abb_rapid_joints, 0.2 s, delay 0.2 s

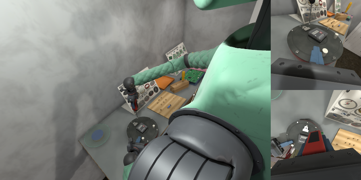R joints 56 44 -75 117 63 -91 39, 640 -129 203, 0 0 -100, 50 -86 0, 42. L joints -9 32 -38 118 48 -27 147, 495 9 53, 46 -79 -40, -86 -50 0, 0. Torso joints 895. Base. Camera 68 314 888, 61 -52 -60, -72 -67 -16
T_ROB_R: MoveAbsJ [55.6,44.0,-75.4,116.8,63.3,-90.9,38.9], vmax, fine, tool0;
T_ROB_R: g_MoveTo 41.8;
T_ROB_L: MoveAbsJ [-8.8,32.5,-37.9,118.1,48.4,-27.1,146.6], vmax, fine, tool0;
T_ROB_L: g_MoveTo 0.0;
Set_torso [894.8];
Set_base [0.0,0.0,0.0];

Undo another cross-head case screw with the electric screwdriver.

T_ROB_R: MoveAbsJ [55.5,43.9,-75.5,116.6,63.1,-90.7,38.9], vmax, fine, tool0;
T_ROB_R: g_MoveTo 31.8;
T_ROB_L: MoveAbsJ [-8.9,32.0,-37.8,117.5,47.4,-28.5,147.2], vmax, fine, tool0;
Set_base [0.1,0.1,0.0];
